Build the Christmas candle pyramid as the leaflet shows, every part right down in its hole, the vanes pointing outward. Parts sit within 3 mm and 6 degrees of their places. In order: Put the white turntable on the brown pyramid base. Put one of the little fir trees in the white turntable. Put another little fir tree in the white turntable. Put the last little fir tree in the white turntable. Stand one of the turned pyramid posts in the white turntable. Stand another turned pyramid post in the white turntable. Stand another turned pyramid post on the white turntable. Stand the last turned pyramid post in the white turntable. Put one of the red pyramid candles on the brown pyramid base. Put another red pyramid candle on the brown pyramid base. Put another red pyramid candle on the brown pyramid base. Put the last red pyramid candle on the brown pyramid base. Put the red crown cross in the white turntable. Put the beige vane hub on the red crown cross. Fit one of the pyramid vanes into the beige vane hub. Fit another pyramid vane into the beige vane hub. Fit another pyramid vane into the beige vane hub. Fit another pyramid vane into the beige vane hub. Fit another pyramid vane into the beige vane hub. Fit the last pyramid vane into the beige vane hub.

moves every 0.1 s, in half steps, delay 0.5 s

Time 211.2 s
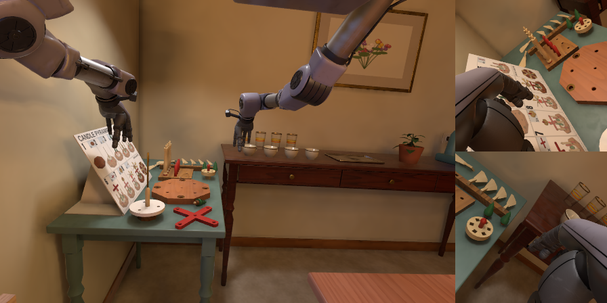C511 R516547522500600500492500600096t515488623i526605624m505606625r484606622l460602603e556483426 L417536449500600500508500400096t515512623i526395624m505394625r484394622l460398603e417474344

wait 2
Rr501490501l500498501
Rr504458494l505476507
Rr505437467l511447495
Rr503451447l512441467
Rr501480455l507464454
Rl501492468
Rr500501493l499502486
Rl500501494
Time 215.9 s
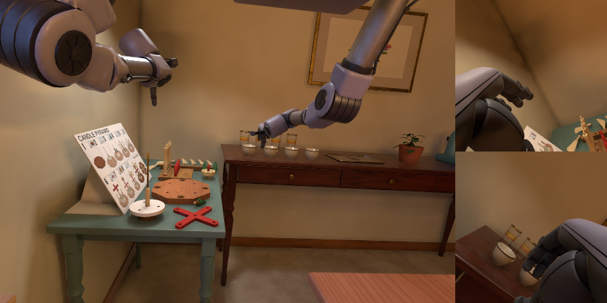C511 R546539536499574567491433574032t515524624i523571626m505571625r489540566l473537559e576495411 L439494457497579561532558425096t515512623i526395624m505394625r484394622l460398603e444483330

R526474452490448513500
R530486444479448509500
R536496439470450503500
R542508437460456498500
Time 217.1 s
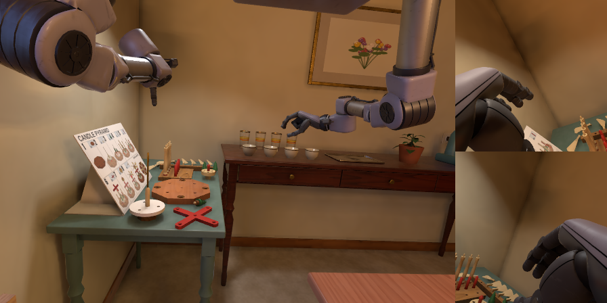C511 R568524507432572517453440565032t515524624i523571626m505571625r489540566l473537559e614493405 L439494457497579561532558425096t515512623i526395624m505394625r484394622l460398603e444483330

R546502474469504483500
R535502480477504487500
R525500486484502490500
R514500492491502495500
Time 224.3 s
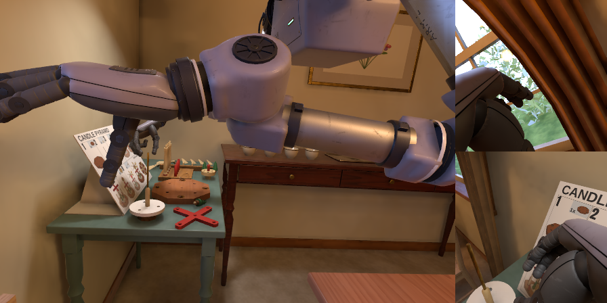C511 R433549467527583451412500452032t515524624i523571626m505571625r489540566l473537559e521508498 L457513315439579498575558530096t515512623i526395624m505394625r484394622l460398603e585503316

R515538468501528502500
R508528478501518502500 L500500500
R503514490500508500500
hold
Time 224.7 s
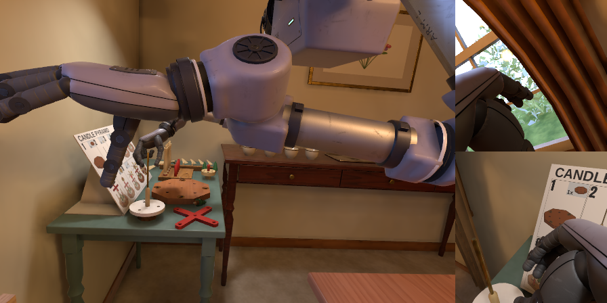C511 R437558459513583445402501478032t515524624i523571626m505571625r489540566l473537559e536514489 L457513315439579498576558530096t515512623i526395624m505394625r484394622l460398603e585503316

hold
R500502497
R500516487
R502532476
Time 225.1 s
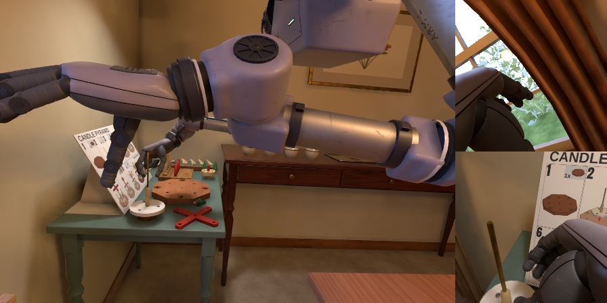C511 R439563454504582444400500492032t515524624i523571626m505571625r489540566l473537559e543517480 L458513314439579498575558530096t515512623i526395624m505394625r484394622l460398603e585502316

R504542469
R504544469
R502540473
R501532479
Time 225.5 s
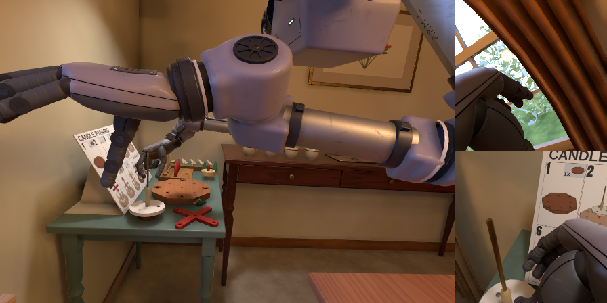C511 R439565453504583444400500492032t515524624i523571626m505571625r489540566l473537559e542517479 L458513315439579498575558530096t515512623i526395624m505394625r484394622l460398603e585502316

R502518486
hold
hold
hold
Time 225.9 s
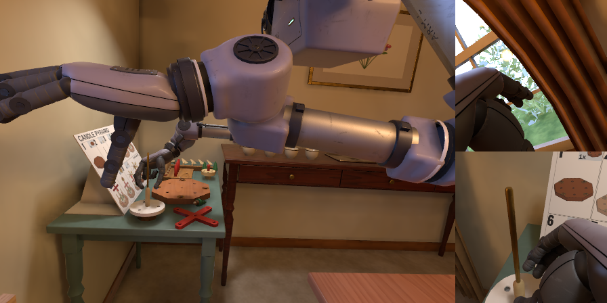C511 R440573447505582444400500492032t515524624i523571626m505571625r489540566l473537559e541519471 L458513315439579498575558530096t515512623i526395624m505394625r484394622l460398603e585502316

Rt500504500i500496500m500496500
Rt500505500i499494500m500495500
Rt500505500m500495500
Rt500504500i499494500m500495500
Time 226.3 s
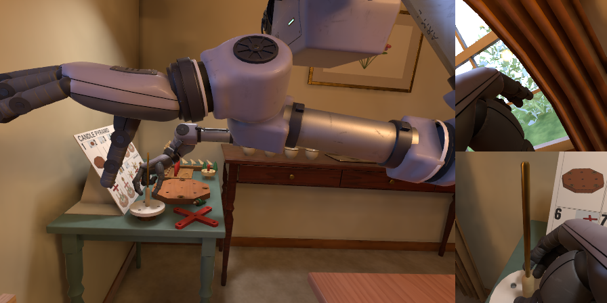C511 R440576445505583444400500492032t515524624i523571626m505571625r489540566l473537559e541519469 L457513315439579498575558530096t515512623i526395624m505394625r484394622l460398603e585502316

Rt500504500i499494500m500495500
Rt500504500i499494500m500495500
Rt500504500i499494500m500495500
Rt500504500i499494500m500495500
Rt500499500i500498499m500494500
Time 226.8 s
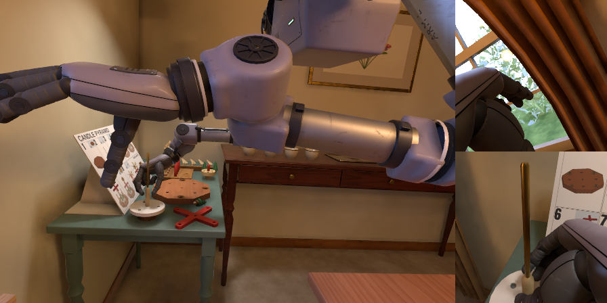C511 R440576445505583444400500492021t515529624i522565626m505565625r489540566l473537559e541519469 L457513315439579498575558530096t515512623i526395624m505394625r484394622l460398603e585502316

Rt500504499i500496499m500498499
Rt501511497i500495498m500497498r500500497l500500498
Rt502515495i499494498m500497497
R500490500t501511497r500500497l500500497
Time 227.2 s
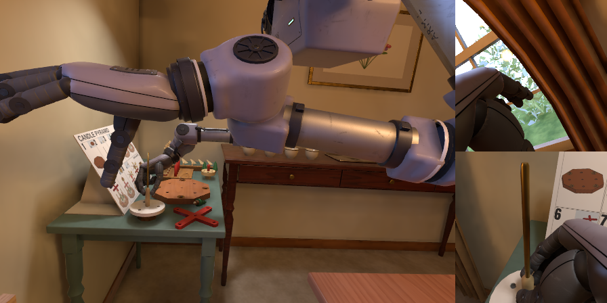C511 R440576445505583444400500492011t515533625i521558626m505559626r489540566l473537559e541519469 L457513315439579498575558530096t515512623i526395624m505394625r484394622l460398603e585502316

R500472500t501511497i499493498m500495498r500500497
R503464510m500494498r500500497l500500498
R508468524r500500497l500500498
R517478548t502513496i499492497m500493497r500501497l500500498
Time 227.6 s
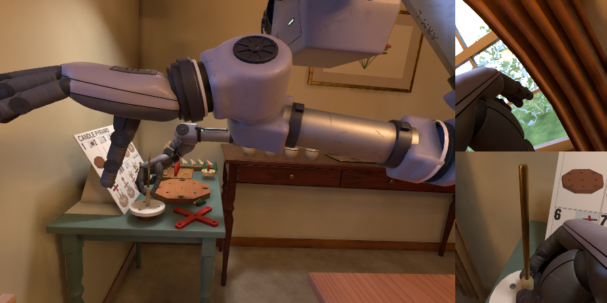C511 R440576445505583444400500492009t515533624i521557626m505558626r489540565l473537558e541519469 L457513315439579498575558530096t515512623i526395624m505394625r484394622l460398603e585502316

R523486571501500502500t502514496i499491497l500501498
R529490592503498500500t502515495m500493497r500501498l500501498
R534490603504496499500r500501498l500501498
R537490608506496501500l500501498
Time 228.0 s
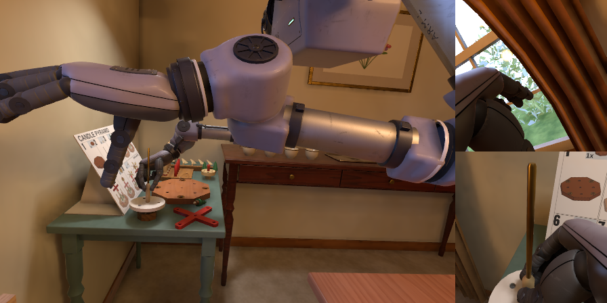C511 R440570446504583444400500492008t515534624i521556626m505558625r489540561l473537556e543519472 L457513314439579498575558530096t515512623i526395624m505394625r484394622l460398603e585502315

R537490606506494501500
R535492607506494501500r500501499l500501499
R529496609506494501500
R526498602506496501500
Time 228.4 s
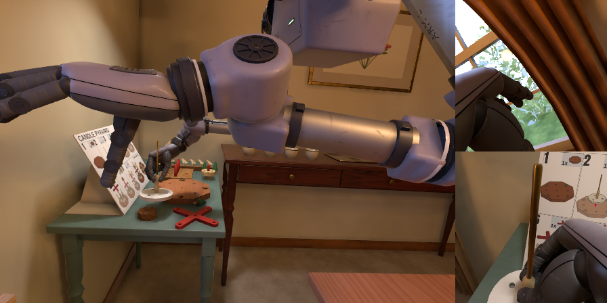C511 R446568462505584445400500492008t515534624i521556626m505558625r488541558l473538553e549512492 L458513314439579499576558530096t515512623i526395624m505394625r484394622l460398603e585502315

R522500587506496501500
R516506563
R509516541502498499500
R504516518
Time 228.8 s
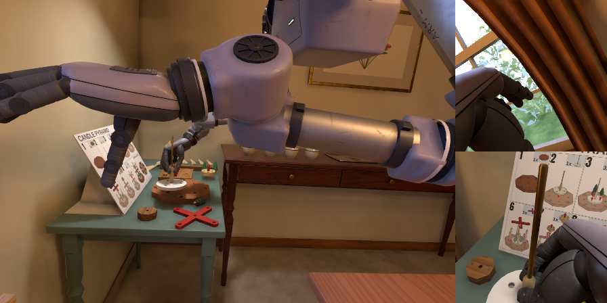C511 R454566488507586450401500487007t515534624i521556626m505558625r488543556l472540551e551496516 L458513315439579499576558530096t515512623i526395624m505394625r484394622l460398603e585502315

R502510503
hold
R500500500
hold
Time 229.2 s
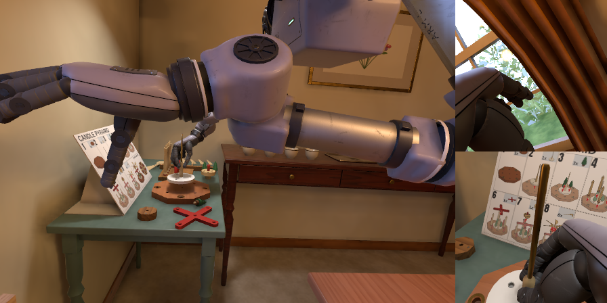C511 R458567502507588452401500485007t515534624i521556626m505558625r488543556l472540551e549487525 L458513315439579499576558530096t515512623i526395624m505394625r484394622l460398603e585502315

R497502500501500502500
R498506501498500504500
R498510501
R498510501
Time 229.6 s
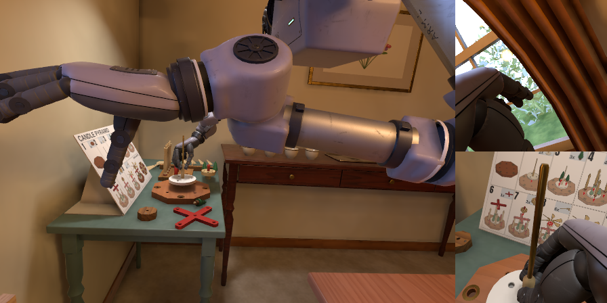C511 R458569503508588452401500485007t515534624i521556626m505558625r488543556l472540551e549487524 L458513315439579498575558530096t515512623i526395624m505394625r484394622l460398603e585502316

R499510498
R500510500
R500510500
R500508500
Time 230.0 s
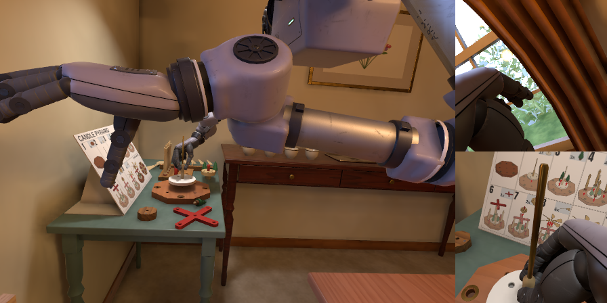C511 R458570503506587452401499485007t515534624i521556626m505558625r488543556l472540551e549488524 L458513315439579498575558530096t515512623i526395624m505394625r484394622l460398603e585502316

R500510500
R501510502
R500510500
R500510500
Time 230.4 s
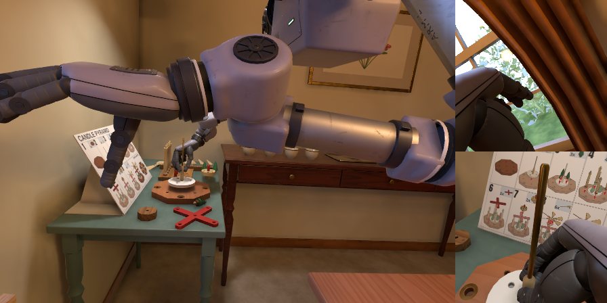C511 R458572503506587451401498485007t515534624i521556626m505558625r488543556l472540551e548490522 L458513315439579498575558530096t515512623i526395624m505394625r484394622l460398603e585502316

R500508500
hold
hold
R500502500t501507498i500496498m500496498
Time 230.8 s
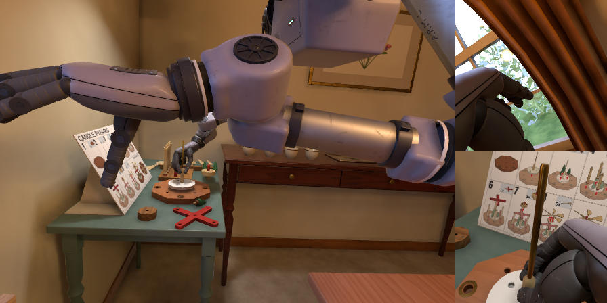C511 R458574503506587451401499485007t515534624i521556626m505558625r488543556l472540551e548492520 L457513315439579498575558530096t515512623i526395624m505394625r484394622l460398603e585502316

Rt500501500i500499500m500499500
Rt500499500i500501500m500501500
hold
Rt500500499i500501500m500501500
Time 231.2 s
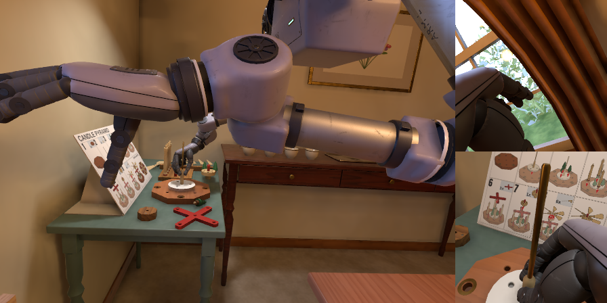C511 R458575503506587452401498485010t515533625i521557626m505558626r488543556l472540551e547493520 L457513315439579498575558530096t515512623i526395624m505394625r484394622l460398603e585502316

Rt500499500i500501500m500502500
Rt500495500i501505500m500506500
Rt500491500i501511499m500509500r500498505l500499504
Rt500490500i501512499m500510500r500499505l501498505
Rt500490500i501512500m500509500r500499505l501498506
Rt500490500i501510500m500510500r500499505l500499504
Rt500489500i501510500m500510500r500499505l500500503
Rt500489500i501510500m500511500
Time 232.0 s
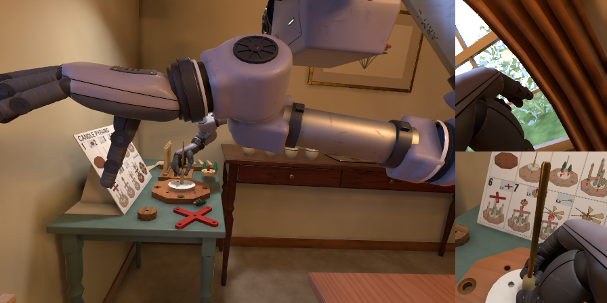C511 R458575503506587452401499485018t515529624i522561626m505563625r488543556l472540551e547493520 L457513315439579498575558530096t515512623i526395624m505394625r484394622l460398603e585502316

Rt500489500i501510500m500510500
Rt500490500i501510500m500510500
Rt500494500
Rt500498500
